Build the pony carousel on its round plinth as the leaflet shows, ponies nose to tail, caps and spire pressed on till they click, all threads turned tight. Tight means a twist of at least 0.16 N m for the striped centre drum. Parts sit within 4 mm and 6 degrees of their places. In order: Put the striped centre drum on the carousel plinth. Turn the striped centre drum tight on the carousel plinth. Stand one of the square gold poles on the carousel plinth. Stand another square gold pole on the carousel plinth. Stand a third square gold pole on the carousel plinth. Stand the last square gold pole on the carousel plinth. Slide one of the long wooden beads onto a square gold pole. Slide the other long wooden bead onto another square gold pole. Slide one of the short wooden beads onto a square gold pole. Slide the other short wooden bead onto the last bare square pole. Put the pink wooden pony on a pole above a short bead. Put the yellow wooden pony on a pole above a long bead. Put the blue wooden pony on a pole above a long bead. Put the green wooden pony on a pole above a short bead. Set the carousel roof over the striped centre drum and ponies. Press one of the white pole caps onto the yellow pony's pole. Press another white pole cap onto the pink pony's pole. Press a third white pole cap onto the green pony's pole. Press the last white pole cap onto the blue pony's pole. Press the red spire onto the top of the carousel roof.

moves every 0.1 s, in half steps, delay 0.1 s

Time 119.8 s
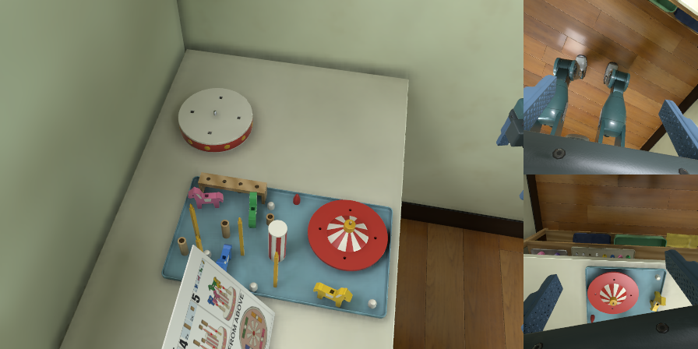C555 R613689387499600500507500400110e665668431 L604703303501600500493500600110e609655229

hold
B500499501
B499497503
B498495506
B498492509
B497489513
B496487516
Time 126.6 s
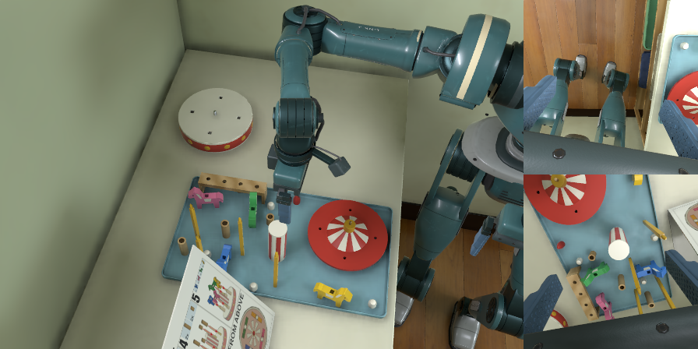C555 R513706385503600499464500407110e520669459 L605703347500600501409500541110e672654315

R472524502501548503500e499500502
R479518503501536503500
R486510502501522503500e499500502
R493504501501510503500
hold
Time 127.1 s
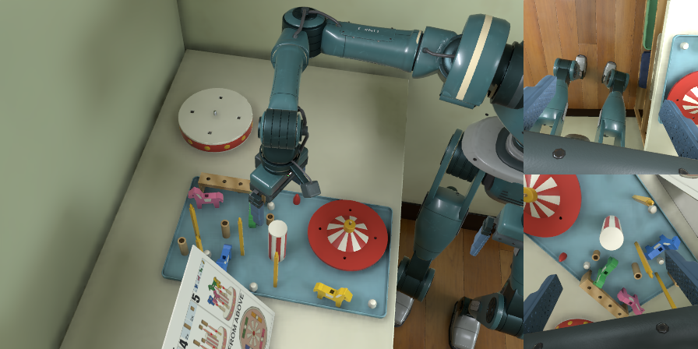C555 R507711386500600500434500425110e520670459 L605703347500600501409500541110e672654315

hold
R501488498500500500495
R500480500500500500481
hold
R501502498500498500476
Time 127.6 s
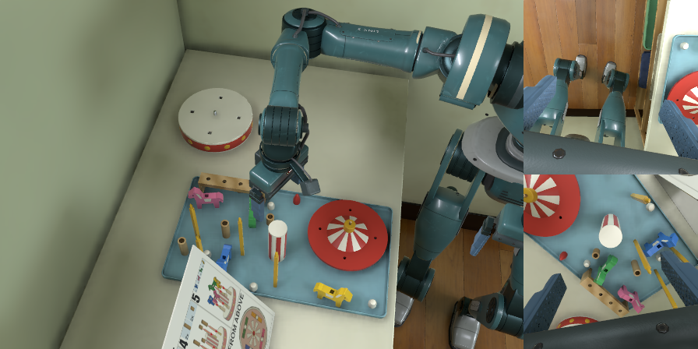C555 R507709386500600500434500425097e520670458 L605703347500600501409500541110e672654315

R501512498
R502520501500500500481
R502524501
R502528501500500500490
R500532500
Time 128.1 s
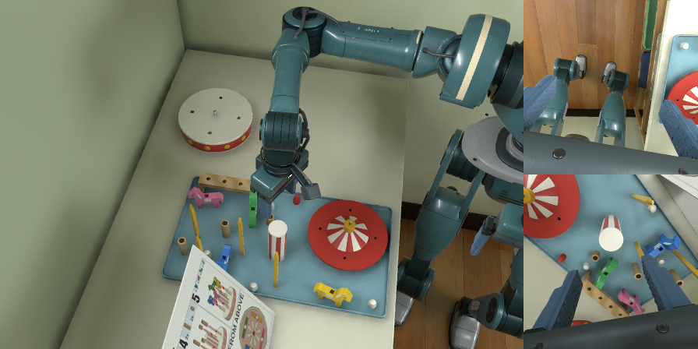C555 R507713386500600500434500425060e520670459 L605703347500600501409500541110e672654315

R499534502
R499522502
R500508500
hold
hold
R500518500
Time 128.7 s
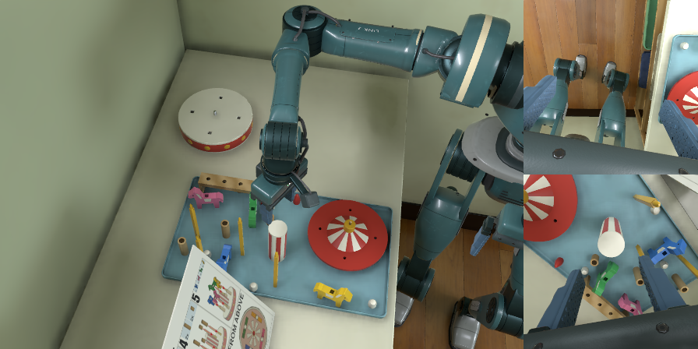C555 R507719386500600500434500425059e521670459 L605703347500600501409500541110e672654315

R501538498
R503552499
R503556499
R503558499
R501558498
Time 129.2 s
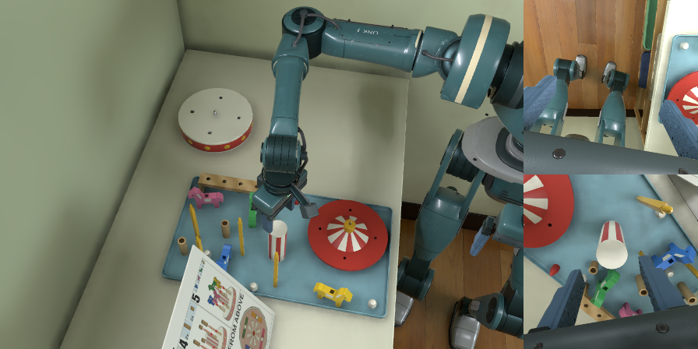C555 R507729385500600500434500425059e521671459 L605703347500600501409500541110e672654315

R501552498
R502544501
R502532501
R500522500
R500512500
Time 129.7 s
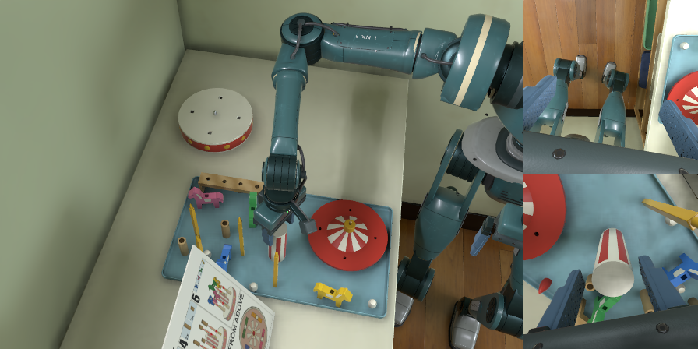C555 R508742385500600500434500425059e520674458 L605703347500600501409500541110e672654315

hold
hold
hold
R500500500500500500460
R500500500500500500460
R500500500500500500460
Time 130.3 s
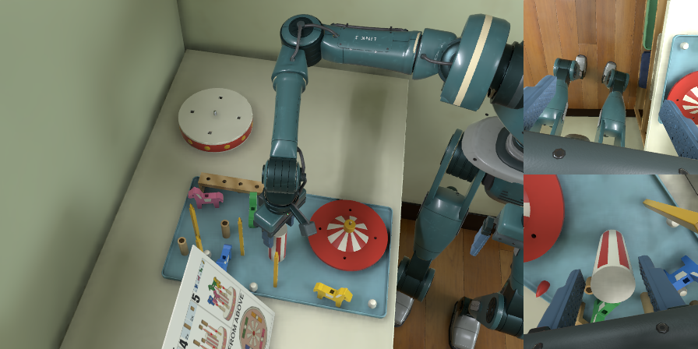C555 R508743385500600500434500425054e520675458 L605703347500600501409500541110e672654315

R500500500500500500460
R500500500500500500490
R500500500500500500490
R500492500500500500490
R500480500
R498466499
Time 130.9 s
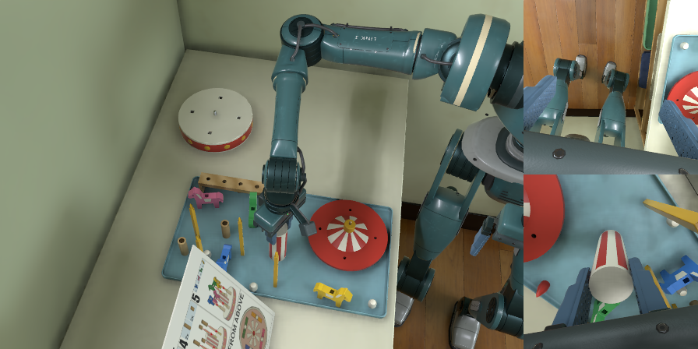C555 R508743385500600500434500425039e520674458 L605703347500600501409500541110e672654315

R498454499
R498450499
R500458500
R501472498
hold
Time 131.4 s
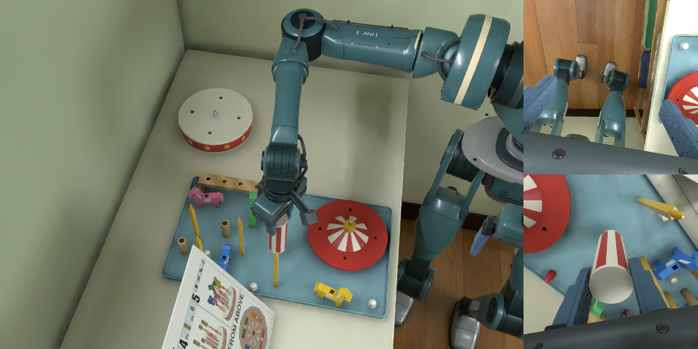C555 R508732385500600500434500425039e520672459 L605703347500600501409500541110e672654315

R500498500
hold
hold
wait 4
Re498494499
hold
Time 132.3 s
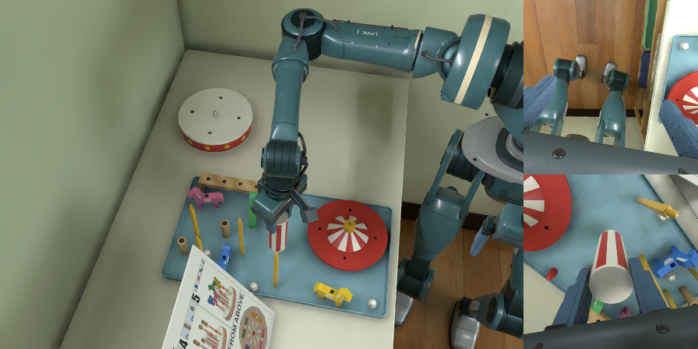C555 R508731385500600500434500425039e520672459 L605703347500600501409500541110e672654315

hold
hold
hold
R500476500
R499452502
R496436509
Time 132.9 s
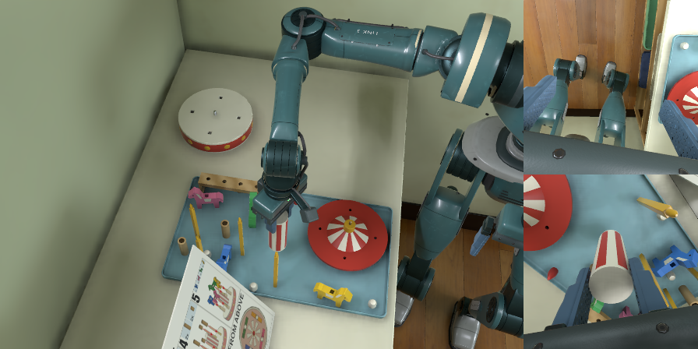C555 R508729385500600500434500425039e520671459 L605703347500600501409500541110e672654315

R491436522
R483452547
R475472568
R481490551
hold
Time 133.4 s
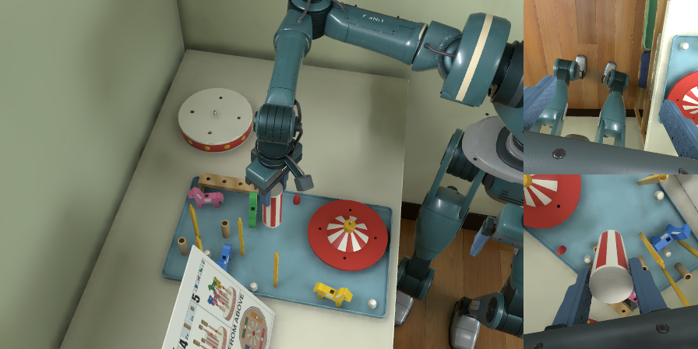C555 R504716394500600500434500425039e524661467 L605703347500600501409500541110e672654315

hold
hold
hold
hold
Re497516501
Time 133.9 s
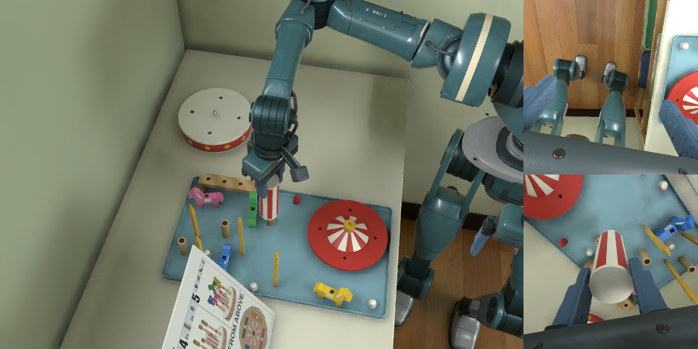C555 R503716397500600500434500425039e525659469 L605703347500600501409500541110e672654315

hold
hold
Re496512498
hold
hold
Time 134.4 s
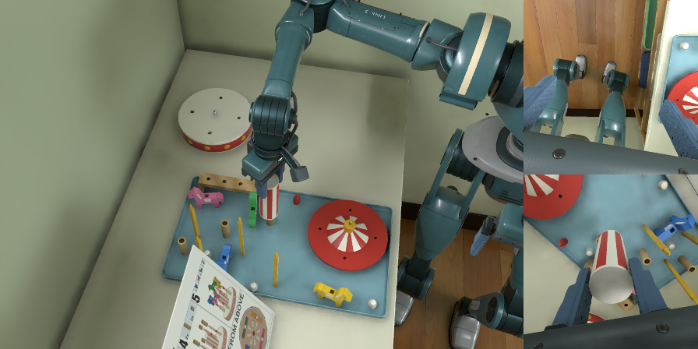C555 R503716397500600500434500425039e525662469 L605703347500600501409500541110e672654315

Re497508501
hold
hold
hold
R481498551
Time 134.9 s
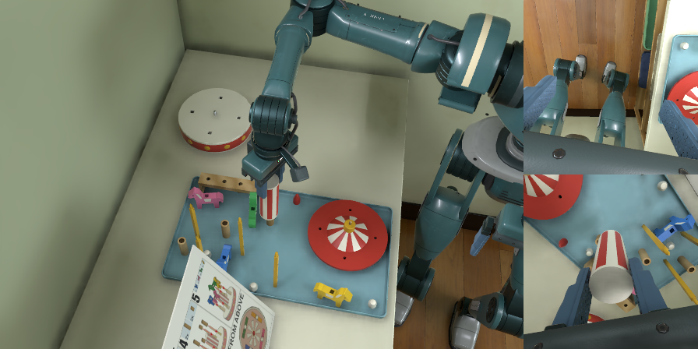C555 R503716396500600500434500425039e524664469 L605703347500600501409500541110e672654315

R461496601
R452496628500500500500
R456498625502498501500e554472567
R455500623e550482556
R454500624e548486548
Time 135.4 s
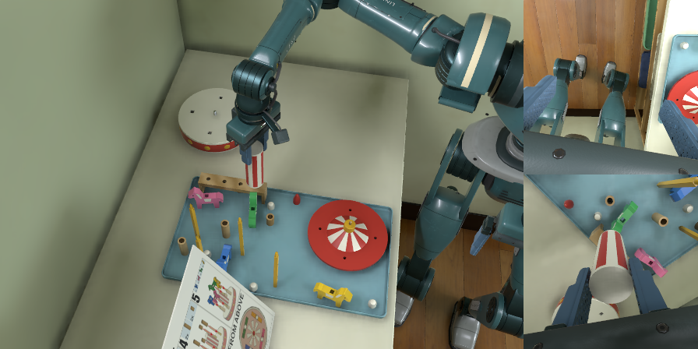C555 R494716420500600500434500424039e535657483 L605703347500600501409500541110e672654315

R454502624
R455504623502498501500
R455504623
R456502621
R457502622502500501500e511504510
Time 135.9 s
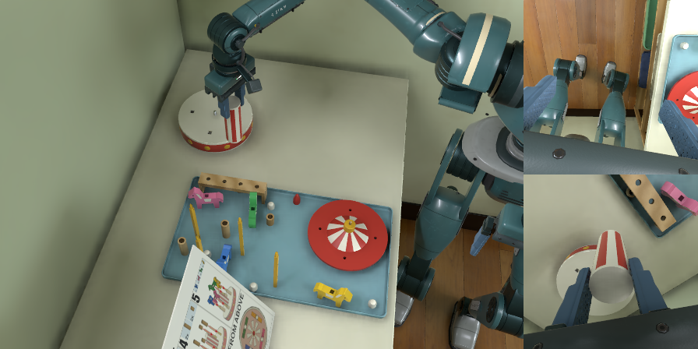C555 R482717453500600500435500424039e545654493 L605703347500600501409500541110e672654315

R458502620e500512504
R462502604503498499500
R468504587
R480514555
R488520528
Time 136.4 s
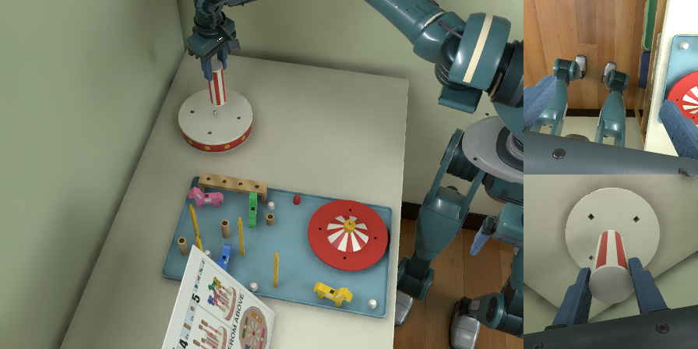C555 R471718482500600500436500423039e545656493 L605703347500600501409500541110e672654315

R494514508
R499506502502500501500
hold
hold
hold
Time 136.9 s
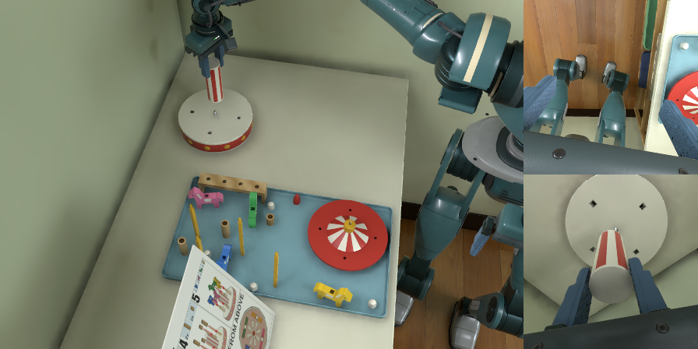C555 R469721485499600501436500423039e544657493 L605703347500600501409500541110e672654315

R497502496
R496506494497502501500
R496510494
R498510495
R496508494500502500500
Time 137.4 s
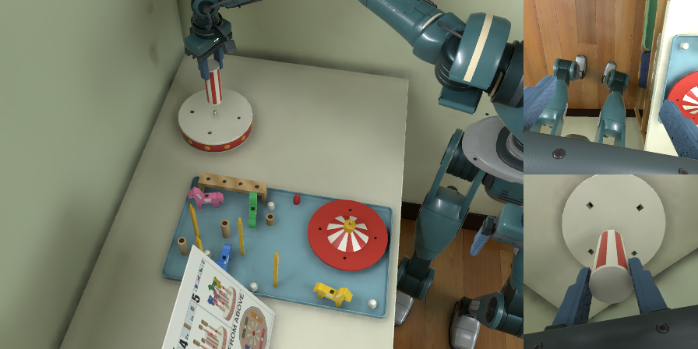C555 R469723485499600500435499424039e544657492 L605703347500600501409500541110e672654315

R496508494
R498510495497502501500
R499510497
R500510500500500500500
R500510500
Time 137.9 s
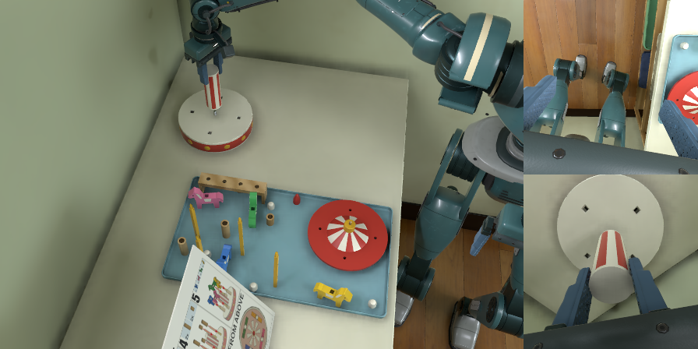C555 R468725483499600499434498425039e543658492 L605703347500600501409500541110e672654315

R500510500
R500510500
R500512500
R500512500
R500510500
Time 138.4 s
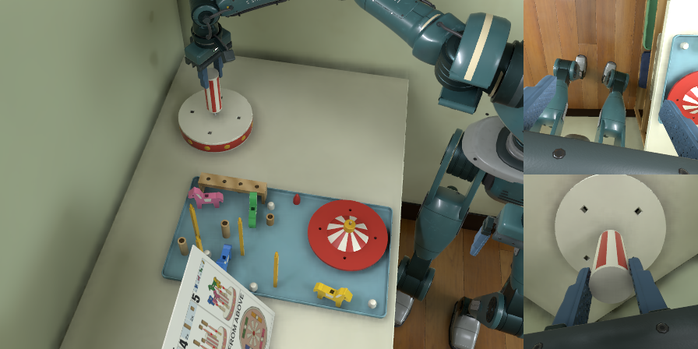C555 R468729483499600499434499425039e542659492 L605703347500600501409500541110e672654315

R500510500
R500510500
R500510500
R502510501
R500510500
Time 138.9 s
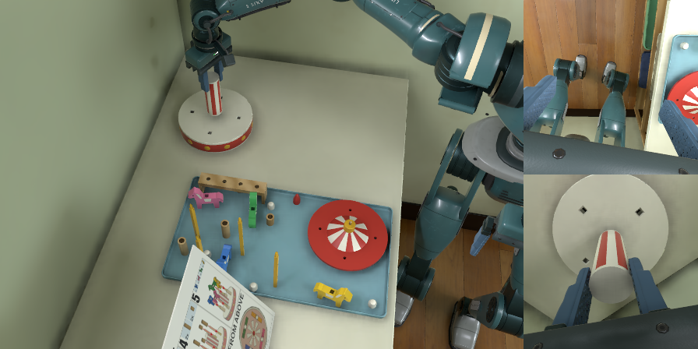C555 R468732483499600499434499425039e542660491 L605703347500600501409500541110e672654315

R501510498
R501510498
R500512500
R500510500
R500500500500500500500
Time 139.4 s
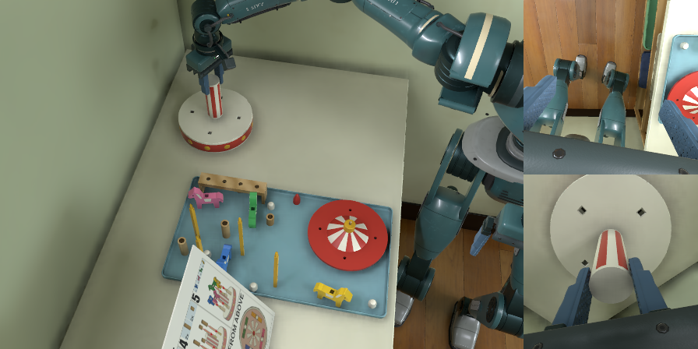C555 R468734484498600499434498425039e542660491 L605703347500600501409500541110e672654315

R501500498
hold
hold
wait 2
R502500496501528498500
R502502496501558498500
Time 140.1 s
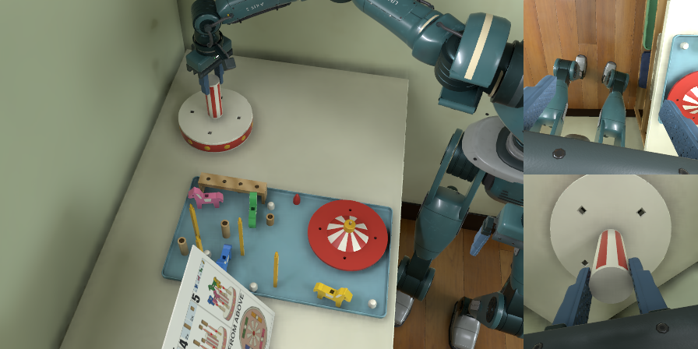C555 R468734484498600499432498426039e542660491 L605703347500600501409500541110e672654315

R502502496501586498500
R502502496500598500500
R502502496500582500500e499498497
R501500498500554500500
R501500498500542500500
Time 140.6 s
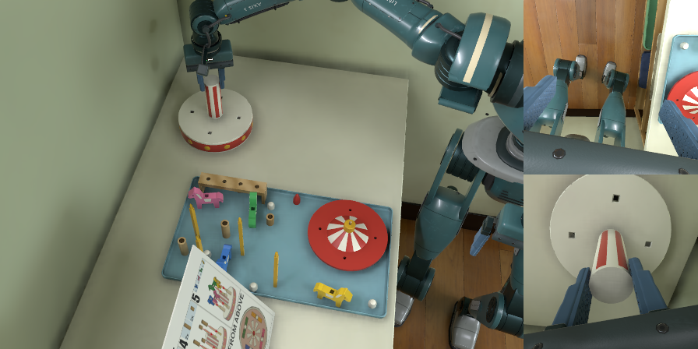C555 R468734483500600500401500489039e540659490 L605703347500600501409500541110e672654315

R501500498499538502500
R502500496499538502500
R502500496501544503500
R501500498501570503500
R501500498500596504500e498494499
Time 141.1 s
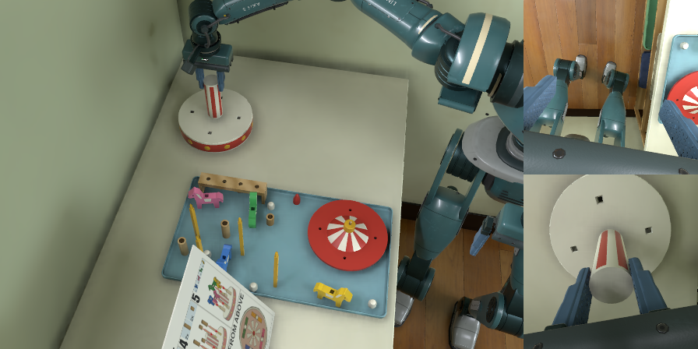C555 R468734483501600500404501527039e540658489 L605703347500600501409500541110e672654315

R501500498500612504500
R501500498502614505500
R501500498502614505500e503488499
R503500499503610504500
R503500499503584504500
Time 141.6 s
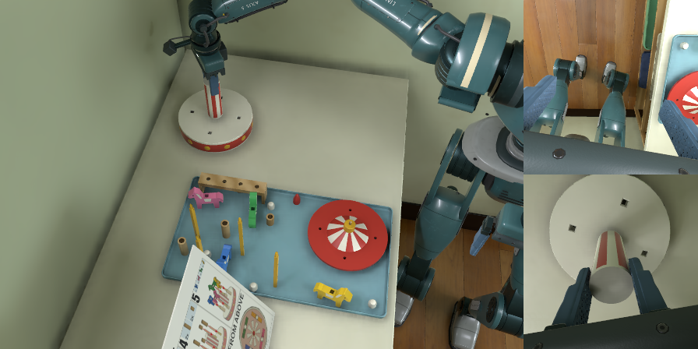C555 R467734484500600499472501596039e539656488 L605703347500600501409500541110e672654315

R503500499504556502500
R503500499502542501500
R503500499503538499500
R504500497503538499500
R504500497502538501500e497500501
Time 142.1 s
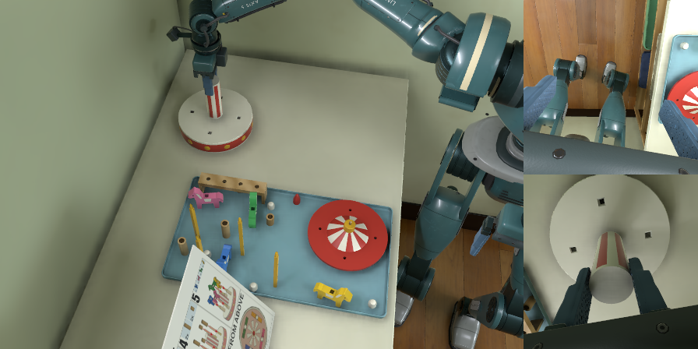C555 R467734484500600499520501598039e538654487 L605703347500600501409500541110e672654315

R504500497502538501500
R503500499502538501500
R504500497503538499500
R504500497503538499500
R504500497502538501500
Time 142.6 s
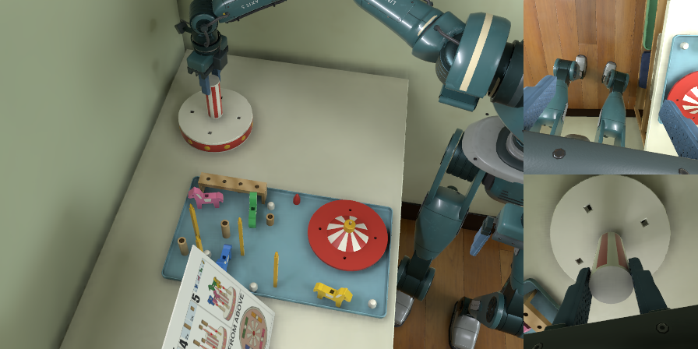C555 R467734484500600499552501585039e538654487 L605703347500600501409500541110e672654315

R504500497502544501500
R504500497500570500500
R504500497500596500500e496494494
R504500497499610502500
R504500497501614503500
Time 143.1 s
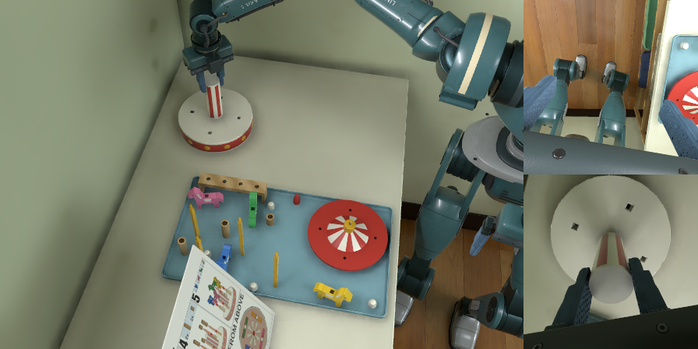C555 R468735484500600500593500538039e538652486 L605703347500600501409500541110e672654315

R504500497501614503500
R504500497500614504500e498488495
R504500497500614504500
R502498496500612504500
R502498496502596505500
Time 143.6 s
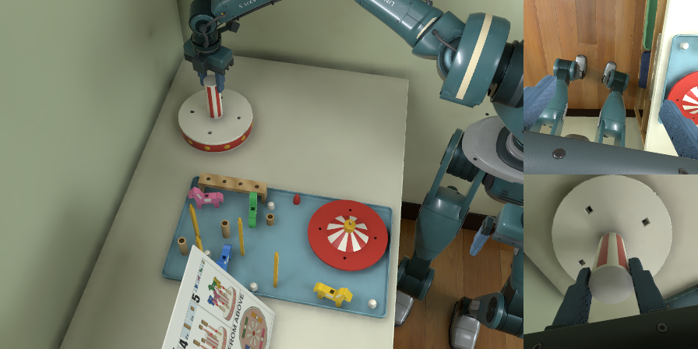C555 R468735484501600500579499439039e536649483 L605703347501600501409500541110e672654315

R502498496502574505500
R501498498503542504500
R501498498503516504500
hold
hold
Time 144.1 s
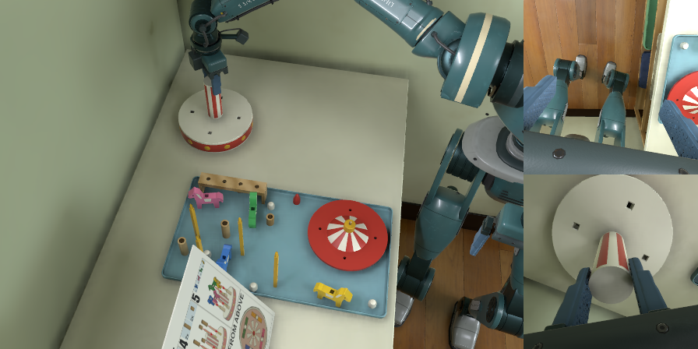C555 R468735484501600499545499411039e536647481 L605703347500600501409500541110e672654315

R501498498500500500500
hold
hold
hold
R501498498500500500510
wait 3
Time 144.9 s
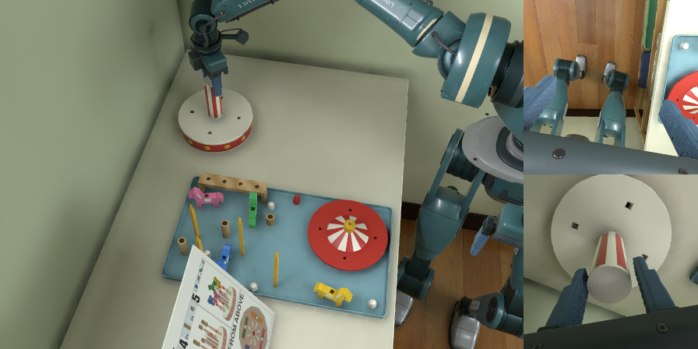C555 R468735483501600499545498411049e536647481 L605703347500600501409500541110e672654315

R499500502502498501500
R497500501502478501500
R498500499502450501500
R498502499501422498500
R498502499501400498500
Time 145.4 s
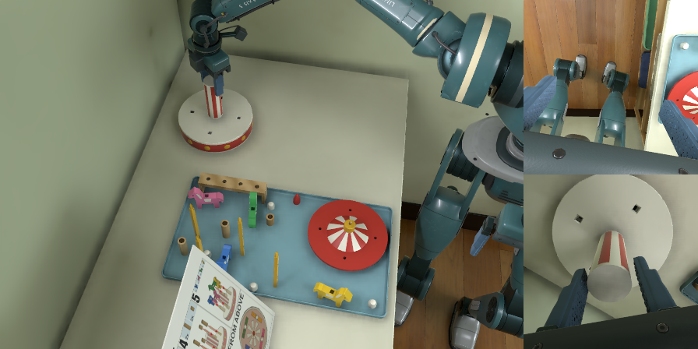C555 R468735484500600500566500425049e536647481 L605703347500600501409500541110e672654315

R498500499499390497500e506516514
R500500500499388497500
R502500501502386496500
R500500500502388496500
R500500500499386497500e505516512
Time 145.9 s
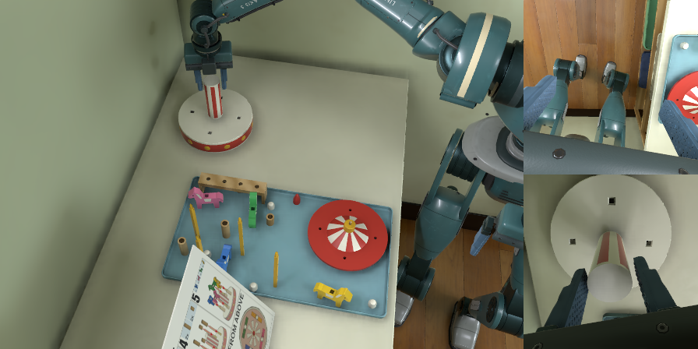C555 R468735484500600500599500516049e537650484 L605703347500600501409500541110e672654315

R500500500499388497500
R500500500501386498500
R501500498502388496500
R500502500500388496500e505514507
R500502500499386497500
